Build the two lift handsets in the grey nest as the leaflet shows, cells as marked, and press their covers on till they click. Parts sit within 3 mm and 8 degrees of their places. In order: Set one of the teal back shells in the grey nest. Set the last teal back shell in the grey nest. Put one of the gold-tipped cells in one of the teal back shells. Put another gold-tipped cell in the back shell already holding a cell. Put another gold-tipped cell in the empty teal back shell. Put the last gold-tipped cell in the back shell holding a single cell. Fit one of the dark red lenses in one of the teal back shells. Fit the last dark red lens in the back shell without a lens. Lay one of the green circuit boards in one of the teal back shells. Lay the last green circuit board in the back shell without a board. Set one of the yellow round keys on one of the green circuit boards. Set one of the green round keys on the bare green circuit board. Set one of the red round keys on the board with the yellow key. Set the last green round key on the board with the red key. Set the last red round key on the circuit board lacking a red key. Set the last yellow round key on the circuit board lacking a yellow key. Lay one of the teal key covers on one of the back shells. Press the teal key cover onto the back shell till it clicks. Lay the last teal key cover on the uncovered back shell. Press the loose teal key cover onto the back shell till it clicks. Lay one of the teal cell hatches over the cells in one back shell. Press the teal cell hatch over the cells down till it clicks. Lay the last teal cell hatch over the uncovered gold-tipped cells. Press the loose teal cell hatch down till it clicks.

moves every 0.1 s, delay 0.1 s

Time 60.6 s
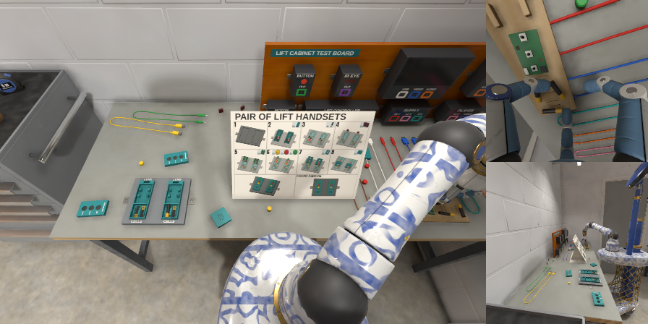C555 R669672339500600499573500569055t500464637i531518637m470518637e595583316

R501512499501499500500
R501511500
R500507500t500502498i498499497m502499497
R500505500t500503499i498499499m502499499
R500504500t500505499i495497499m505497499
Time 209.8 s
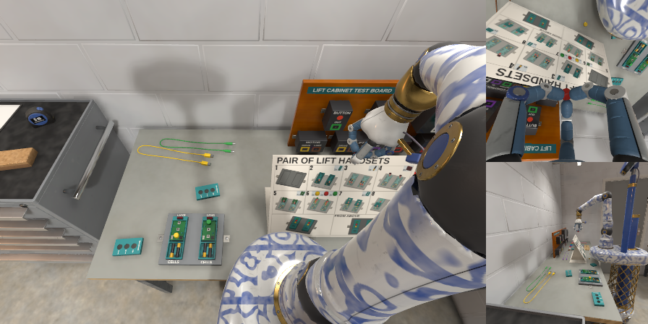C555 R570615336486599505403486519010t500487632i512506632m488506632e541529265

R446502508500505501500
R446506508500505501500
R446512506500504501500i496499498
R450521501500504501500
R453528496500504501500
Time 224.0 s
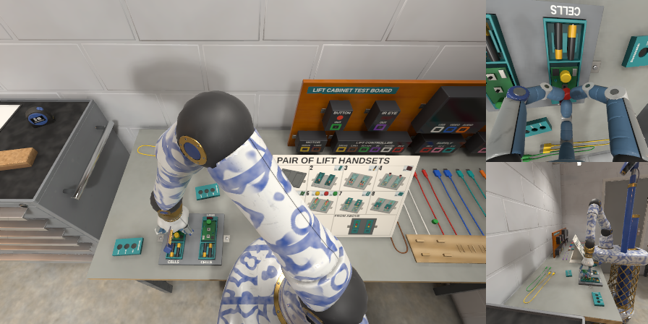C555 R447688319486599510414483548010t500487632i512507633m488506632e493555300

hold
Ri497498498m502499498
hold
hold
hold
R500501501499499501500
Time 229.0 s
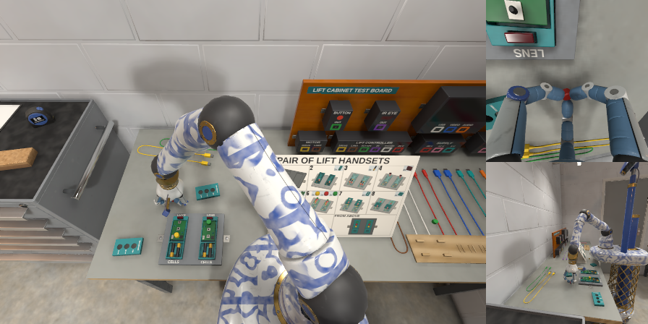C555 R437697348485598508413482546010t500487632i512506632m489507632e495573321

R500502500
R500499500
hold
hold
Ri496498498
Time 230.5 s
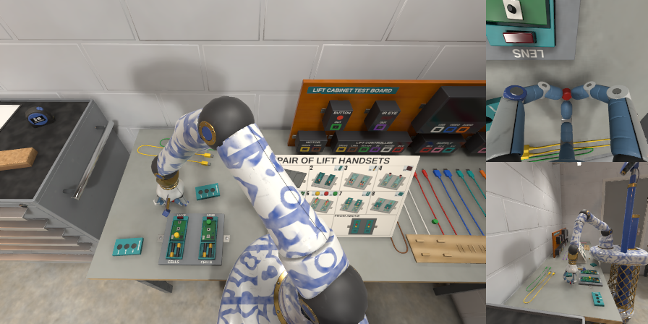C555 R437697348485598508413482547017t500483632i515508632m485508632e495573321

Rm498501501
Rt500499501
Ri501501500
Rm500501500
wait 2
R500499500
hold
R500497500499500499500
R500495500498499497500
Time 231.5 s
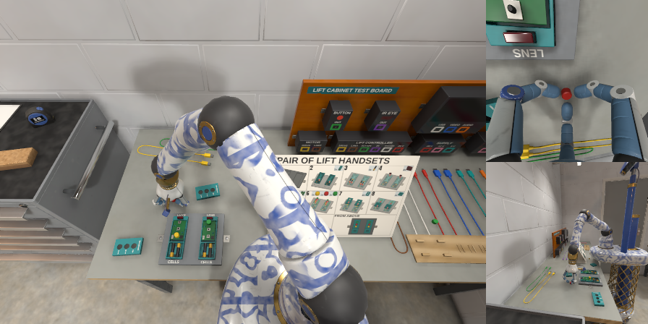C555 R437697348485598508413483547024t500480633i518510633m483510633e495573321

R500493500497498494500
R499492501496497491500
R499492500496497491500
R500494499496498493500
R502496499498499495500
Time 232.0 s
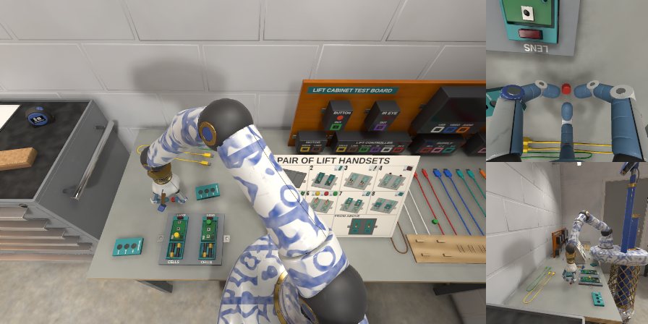C555 R437693348496600502410495544024t500480633i518510633m483510633e494575322

R501498499
hold
R500500500
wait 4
R499502501
R499506501
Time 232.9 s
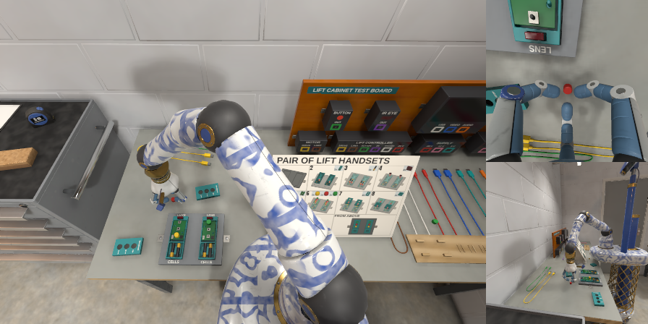C555 R438693347500600500410500543024t500480633i518510633m483510633e493576322

R499510501
R500512500
R500510500
R500507500
hold
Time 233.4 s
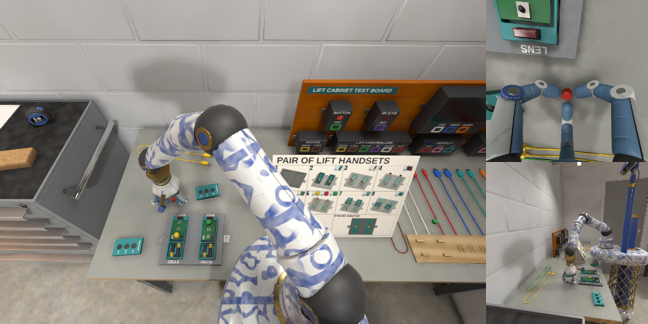C555 R437697348500600500410500543024t500480633i518510633m483510633e492579323

R500501500
Rt500503500i498499500m502498500
Rt500506500i496498500m504497500
Rm504497500
Rt500505500i496497500m505498500
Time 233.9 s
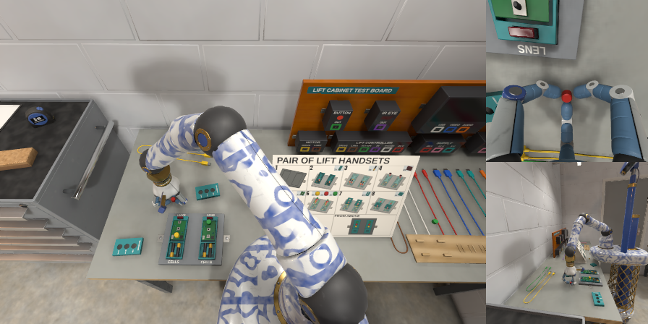C555 R437698348500600500410500543020t500482633i516509633m484509633e491580323

Rt500504500i496497500m505498500
Rt500500499i498499500m501500500
Rt500501498i497499498m503498498
Rt500503496i495497495m505497495
R500499500
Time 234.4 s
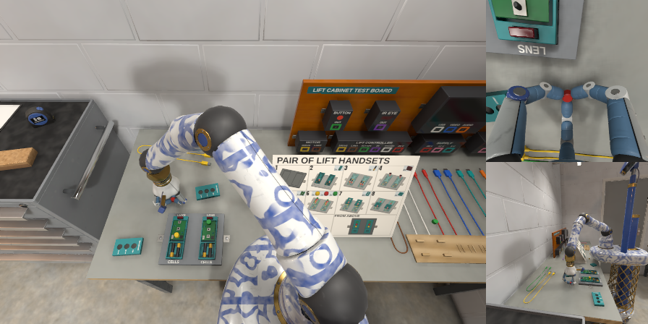C555 R437698348500600500410500543013t500486633i513507633m487507633e491580323

R500494500t500503498i495498497
R501487499t500503499
R502477496m504498498
R504469490499501500500
R509474475499502500500
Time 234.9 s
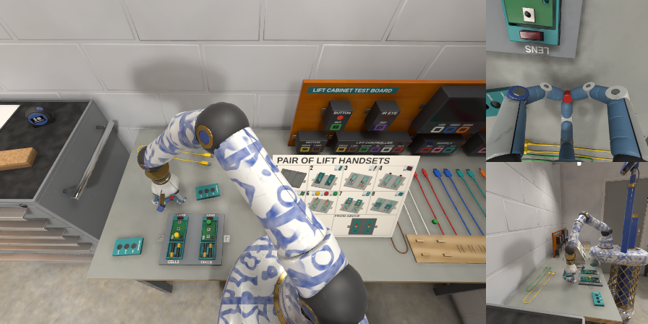C555 R438693347500600501410500543011t500487632i513507632m488507632e493576321

R514484461500503499500
R517492454500504499500
R517498453499505500500
R515501460499504500500
R512503468
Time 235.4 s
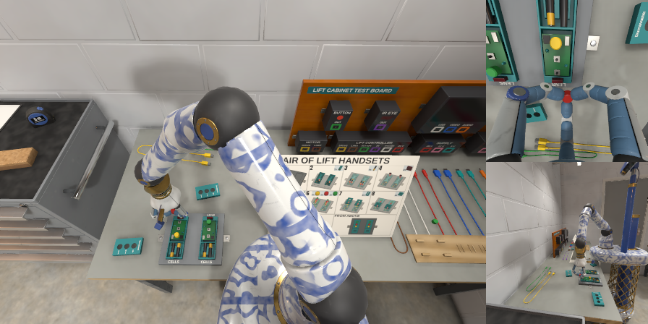C555 R444685328499600500413499549011t500487632i512508632m488507632e496561311

R507506480499501499500
R503508491
R501505497
hold
hold
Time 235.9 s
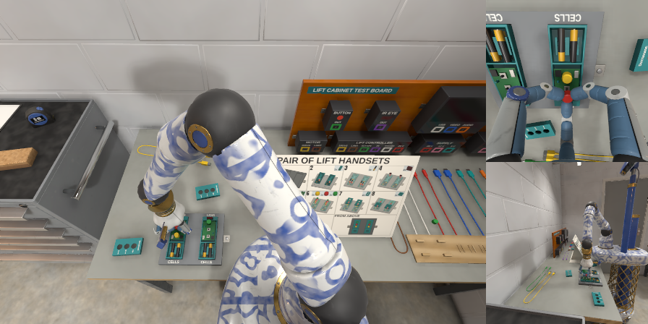C555 R448688318500600500414500551011t500487632i512508632m488507632e494559307

R500500501
Ri496497497m505497497
R500500500
hold
hold
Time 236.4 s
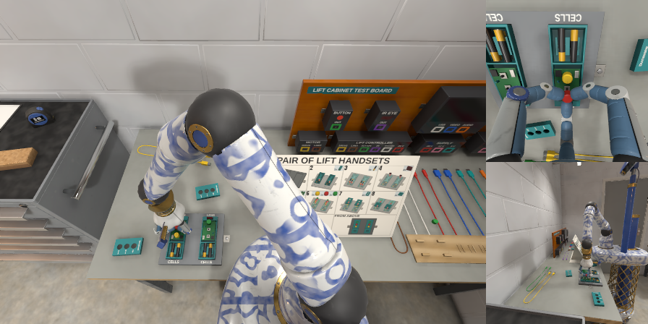C555 R448688318500600499414500551011t500487632i513507632m488506632e494559307

hold
R500501500
R500503499501500501500
R500505499
R501505499
R501504500
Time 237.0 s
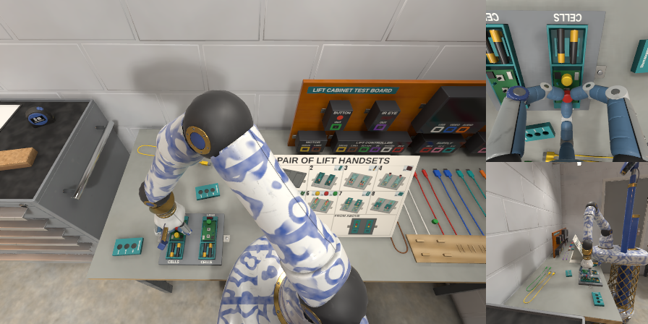C555 R448689318499600500414499551011t500487632i513507632m488506632e493560307

R500503500
R500503500
R500503500
R500502500
R500502500
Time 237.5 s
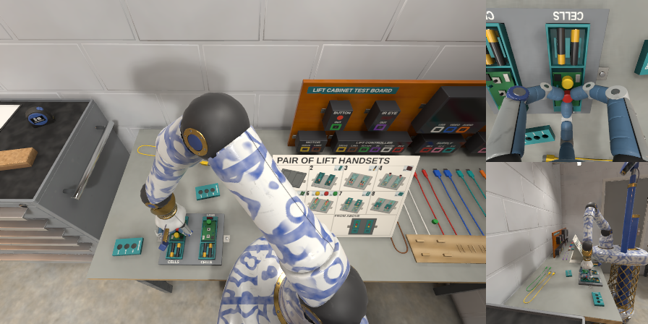C555 R448691318499600500414499551011t500487632i513507632m488506632e492561307

hold
hold
hold
hold
hold
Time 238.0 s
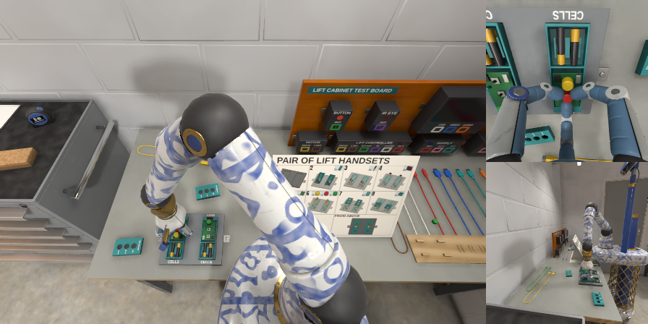C555 R448692318499600500414499551011t500487632i513507632m488506632e492561308

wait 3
Rt500501499i497498498m503498498
Rt500501500i499500500m501500500
R500499500t500499500i501500500m499500500
Rt500499500i501501500m498501500
Rt500498500i502501500m498501500
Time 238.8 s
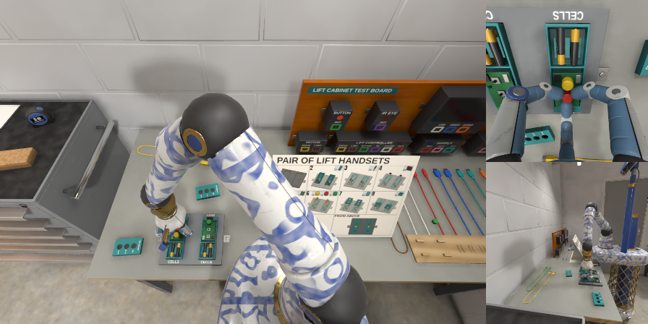C555 R448691318499600500414499551014t500485632i514508632m487507632e492561307

Rt500498500
hold
Rm499501500
hold
Ri499500500m499501500
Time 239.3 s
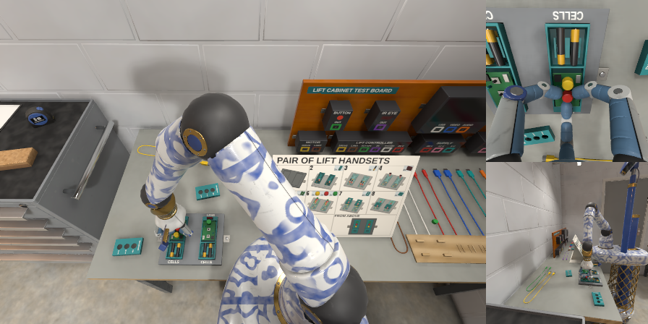C555 R448691318499600500414499551017t500483632i515508632m486508632e492561308

R501497500
R501491500
R504482501t500497500i502501500m498501501
R512472503
R522465506m498501500
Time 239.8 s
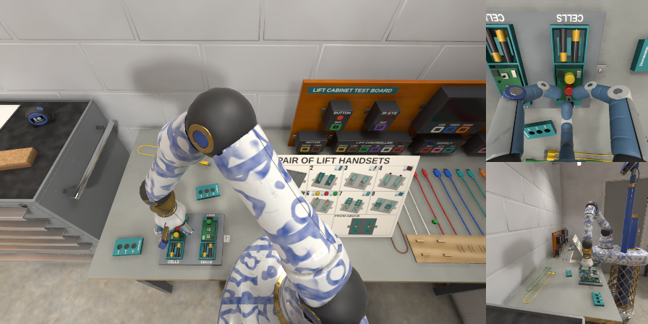C555 R449686318499600500414499551020t500482632i515509632m484509632e494558307

R530460509500499499500m499501500
R534459510
R536459510500499499500
R537459511500498500500
R538459511
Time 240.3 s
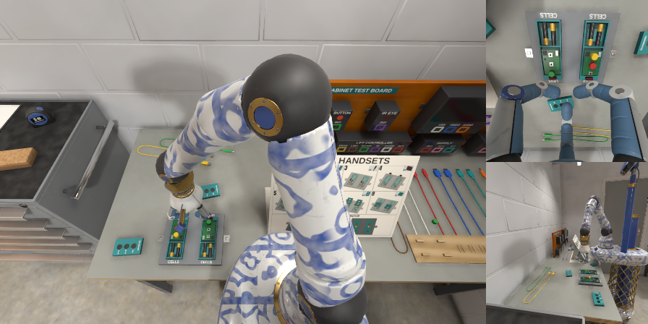C555 R466665323499600501413499550022t500480632i517509632m483510632e513543300

R538459511499499499500
R537459511
R536459511500499499500
R537459511500498499500
R538460510
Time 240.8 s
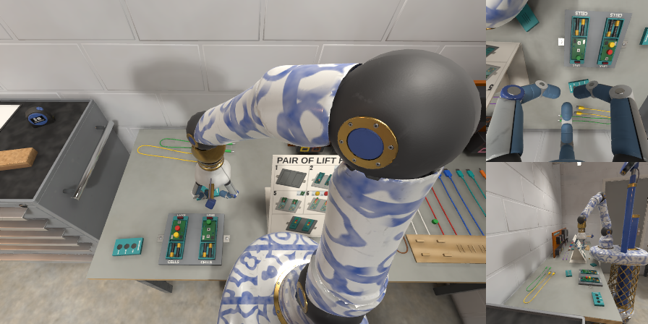C555 R483645327499600501412499548022t500480632i517509632m483510632e531532283

R539462511499498499500
R543466513500498499500
R547472514500498499500
R550480515500498499500
R552488515499497499500
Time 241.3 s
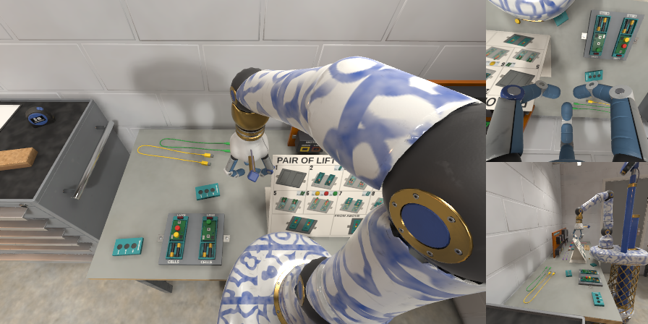C555 R508625334499600501410499545022t500480632i517509632m483510632e535529265

R554494515499497499500
R556498513500497499500
R556500510500497499500
R556500506500497499500
R557500503500497499500
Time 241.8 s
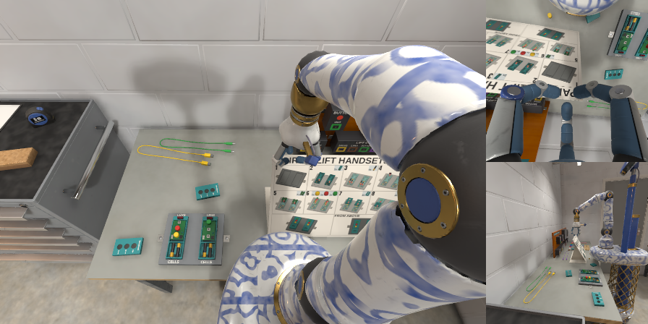C555 R537623340499600500408499539022t500480632i517509632m483510632e537529264

R557500499500497499500
R557500496500497499500
R557500495500497499500
R557500495500497499500
R557501495500497499500
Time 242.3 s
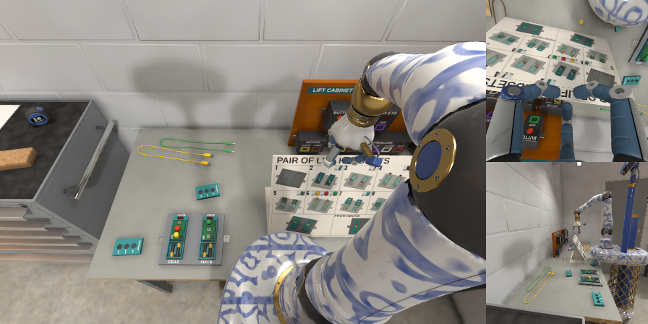C555 R566623338498600500406499534022t500480632i517509632m483510632e541530267

R557501495500497499500
R557500495
R557500494500498499500
R557501494500497499500
R557501494500497499500
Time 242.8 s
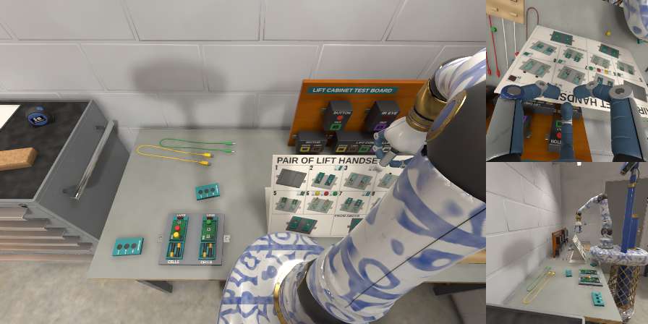C555 R596623334498600500405499530022t500480632i517509632m483510632e548531275

R557500495501497499500
R557500495501497499500
R556501494
R557501494500498499500
R557501494500498499500
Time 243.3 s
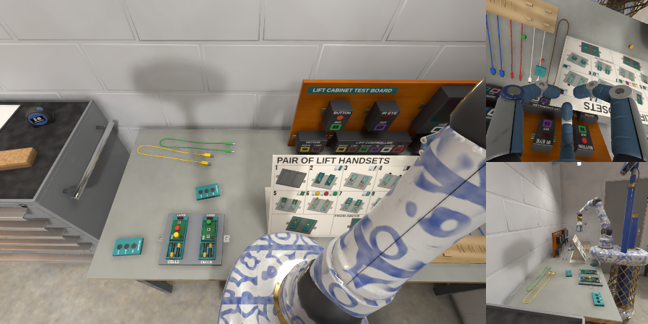C555 R626623331499600500403499525022t500480632i517509632m483510632e562536285

R557501494500498499500
R556501494500498499500
R556502494501498499500
R556506494
R552515495500499499500
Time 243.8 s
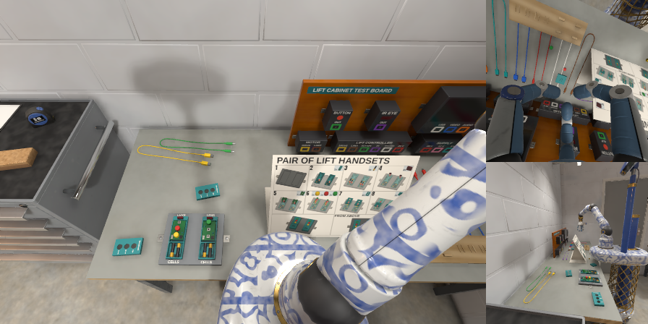C555 R656624327499600500402499521022t500480632i517509632m483510632e581548292

R542530496500499499500
R529542498
R515551499
R506555501
R501557501
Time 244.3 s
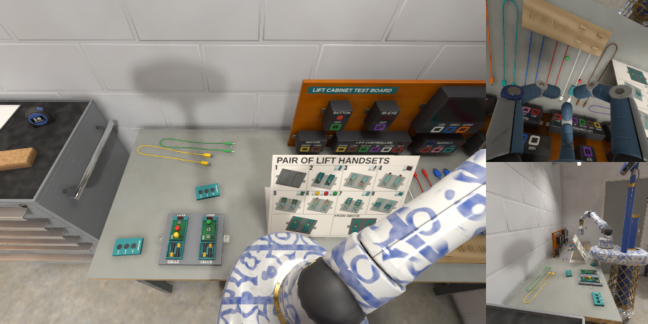C555 R672643325499600500402499520022t500480632i517509632m483510632e598564295

R499555501
R499555500
R499555500
R499555500
R500551500
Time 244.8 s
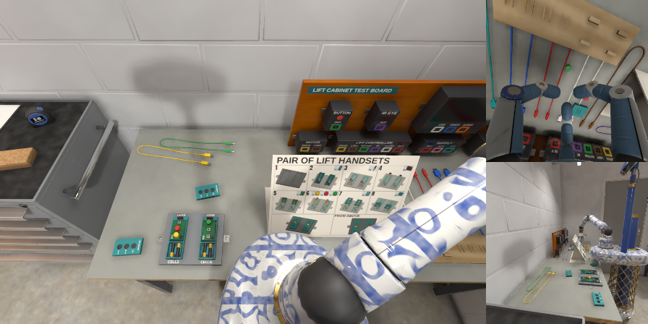C555 R672673325499600500402499520022t500480632i517509632m483510632e604574298

R500544500
R499534500
R499522501
R500513500
R500506500
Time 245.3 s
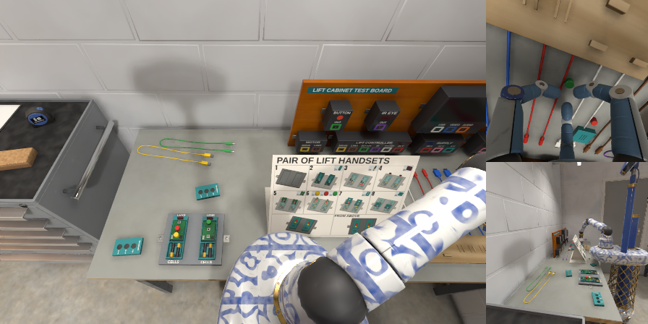C555 R672692325499600500402499520022t500480632i517509632m483510632e609586300

hold
hold
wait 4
R499501497
R499503495
R499507494e499501501
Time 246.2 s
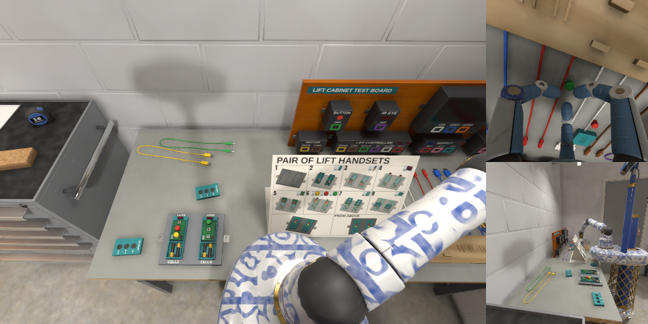C555 R672693325500600500402500520022t500480632i517509632m483510632e609586300

R499511495
R499510497
R500507499
R499504500
hold
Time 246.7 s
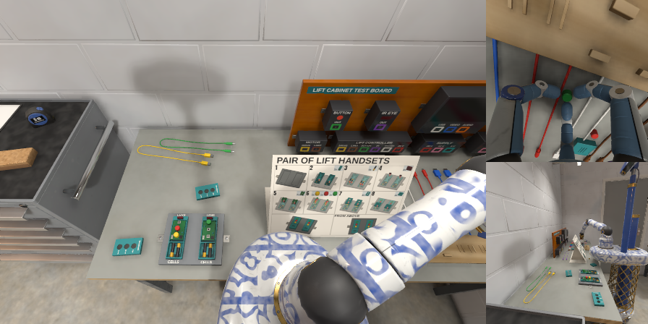C555 R672698323499600500402500520022t500480632i517509632m483510632e609588300

hold
Rt500503500i498499500m502499500
Rt500505500i496498500m504498500
Rt500505500
Rt500504500i496498500m504498500
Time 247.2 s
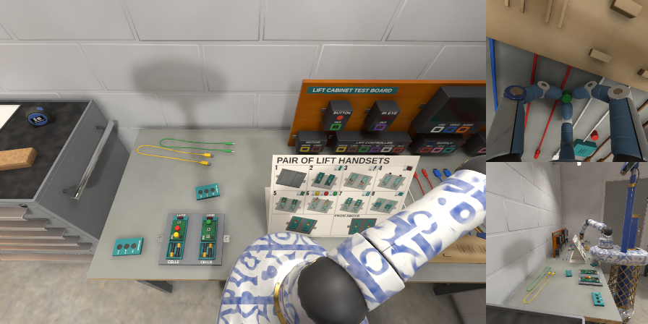C555 R671698323500600500402500520017t500484632i514508632m485508632e609588300

Rt500504500i496498500m504498500
Rt500500499i499499499m501499499
Rt500501498i497498497m503498497
Rt500502497i495497495m505497495
R500499500t500503498i495498497m505497497
R500493500t500503499i495498498
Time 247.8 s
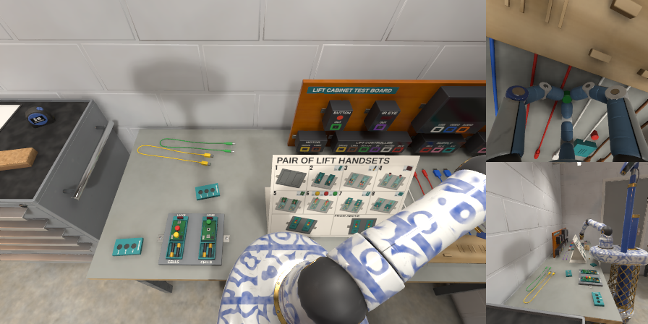C555 R671698323500600500402500520012t500486632i512507632m488507632e609588300

R500485500
R500472500
R501460500
R500451500
R500446499500500500500
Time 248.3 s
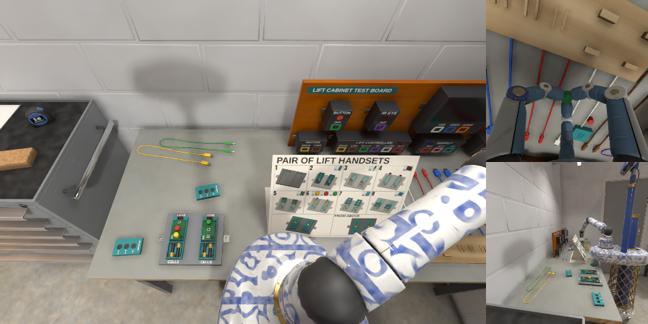C555 R672687323500600500402500520012t500486632i512507632m488507632e607581299

R501444500
R501444500
R500444500
R500444499
R500444500e489485497
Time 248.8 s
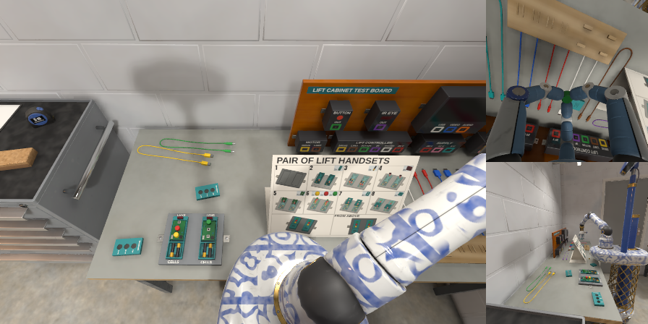C555 R671657323500600500402500520011t500486632i512507632m488507632e600567295

R499444500
R490447502
R480452502
R465464505
R453478507500501500500
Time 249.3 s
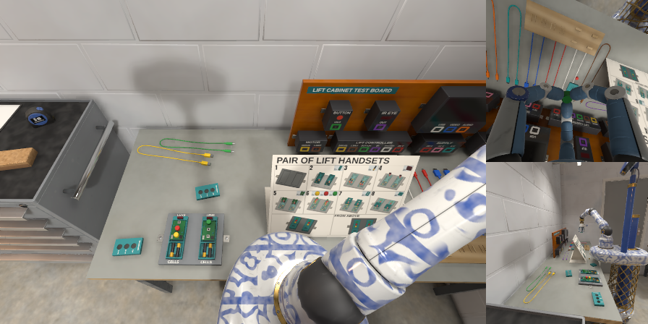C555 R667629323500600500402500520011t500486632i512507632m488507632e592556293

R446489507499502500500t500503498i496497497
R444496507499502501500
R444500508500502501500
R444501508500502501500
R444500507499502501500
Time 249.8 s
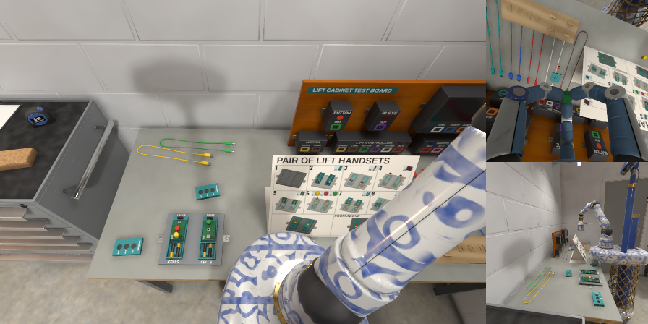C555 R640623327501600501403501523011t500486632i512506632m488507632e571540288

R443500507499502501500
R443500507500502501500
R444500508500502500500
R444500508500503501500
R444500508499503501500
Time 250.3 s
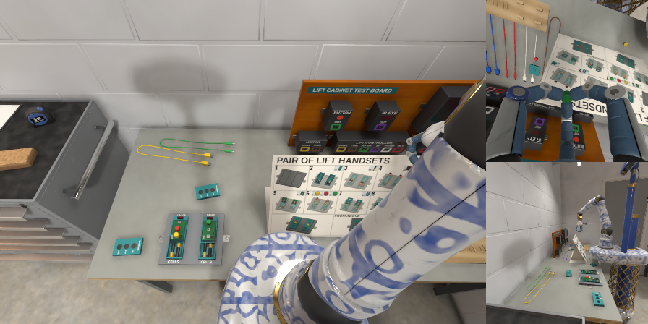C555 R610623331501600501404501527011t500486632i512506632m488507632e554532279

R444500507499503501500
R444500507500503501500
R444500507500503501500
R444500507500503501500
R444500508500503501500
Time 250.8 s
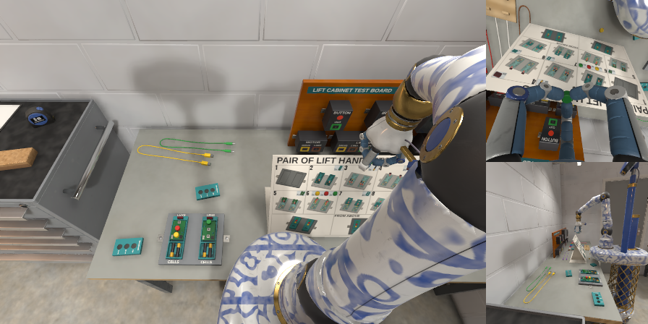C555 R580623336501600500405501533011t500486632i512506632m488507632e543530270

R444500508500503501500
R444500507500503501500
R444500506500503501500
R443500504500503501500
R444500501500503501500
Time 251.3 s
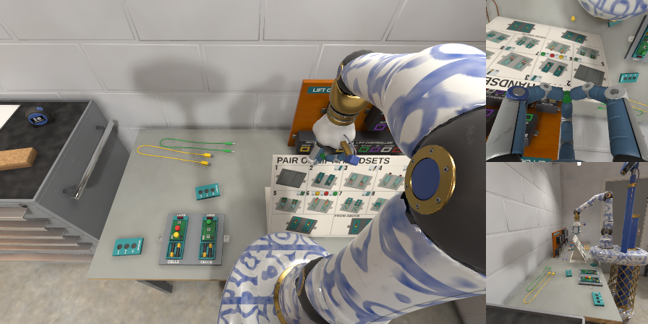C555 R551623339501600500407501538011t500486632i512506632m488507632e539529265

R443500497
R443501494500502502500
R444502492500503502500
R445504491500503501500
R446510490500503501500
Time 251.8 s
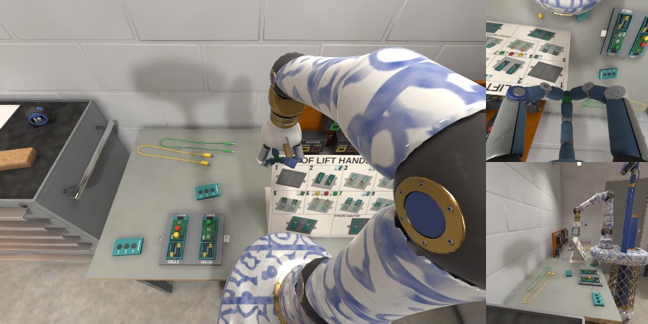C555 R521623338501600500409500542011t500486632i512506632m488507632e536529264

R447517490
R451525490500502501500
R455531491500502501500
R459537492500502502500
R461540493500502502500
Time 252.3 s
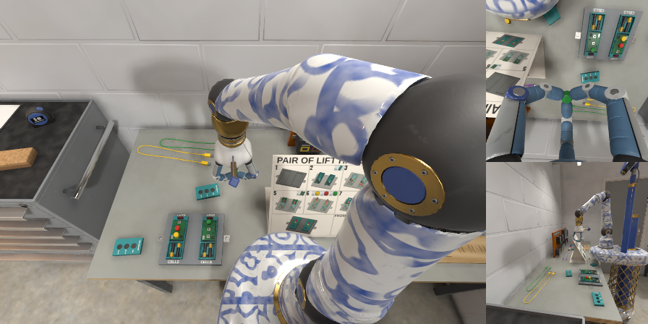C555 R495633333502600501411501546011t500486632i512506632m488507632e534530274

R461541493
R461542493500501502500
R462542492500501502500
R462542492500502501500
R462542492
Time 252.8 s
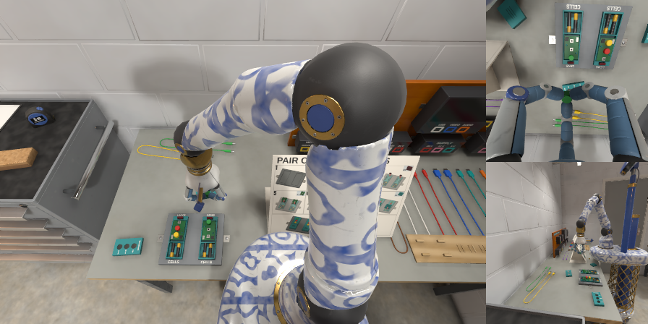C555 R474655329501600500413500549011t500486632i512506632m488507632e524538295

R462542493500501501500
R463542493500501501500
R464541493500501501500
R470537494500501501500
R476531496
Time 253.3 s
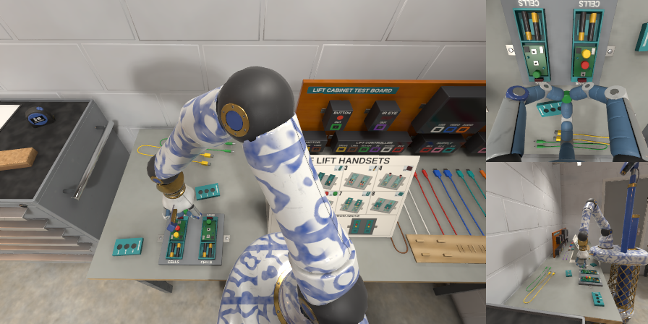C555 R455677325501600500414501551011t500486632i512506632m488507632e504552307

R486523498
R493515499
R498508500
hold
hold
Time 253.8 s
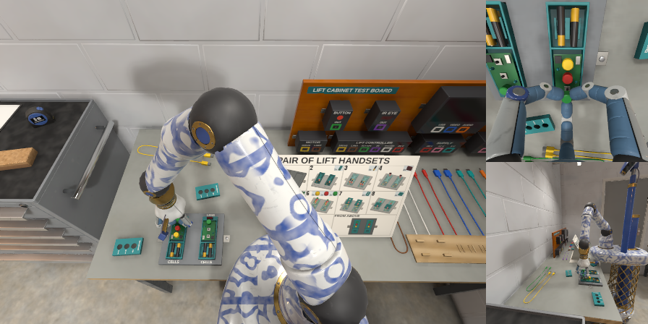C555 R448688324501600500414500551011t500486632i512506632m488507632e494561310

hold
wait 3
R500501499
R499503499
R499504500499500501500
R500505500
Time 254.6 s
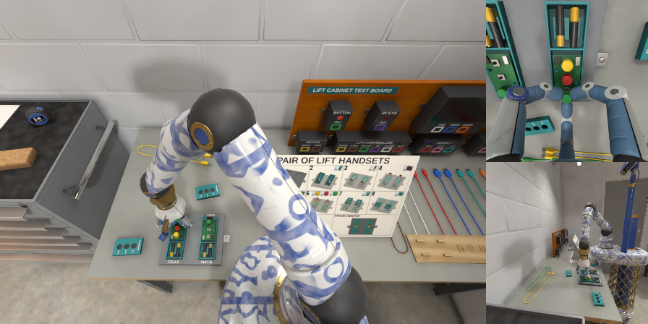C555 R447689324500600500414500551011t500486632i512506632m488507632e494561310

R501504500
R500503499
R500503500
R500503500
R500502500
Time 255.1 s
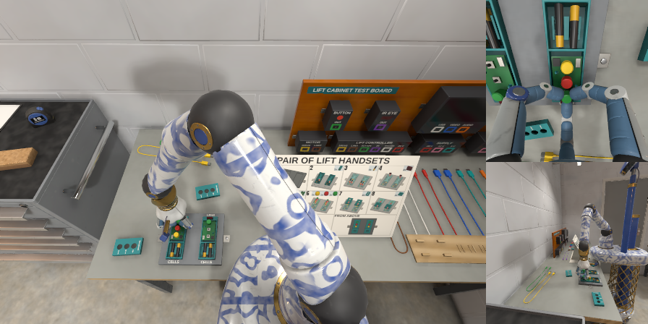C555 R447691324499600499414500551011t500486632i512506632m488507632e494562311

R500502500
hold
R500501500
R500500500
Ri495498496m503497498
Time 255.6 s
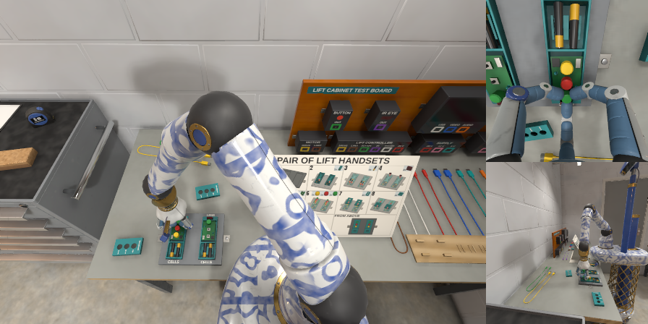C555 R447692324499600499414500551011t500486632i512506632m488507631e493563311

hold
hold
hold
hold
Rt500502499i497499499m502499499
R501499500t500501500i499500500m501500500
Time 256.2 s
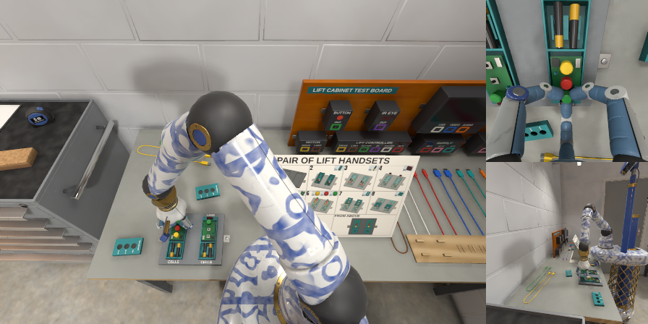C555 R447692324499600499414500551011t500486632i512507631m487506632e493563311

Rt500499500i501500500m499500500
Rt500498500i501501500m499501500
Rt500497499i502501499m498501499
hold
Rt500499500
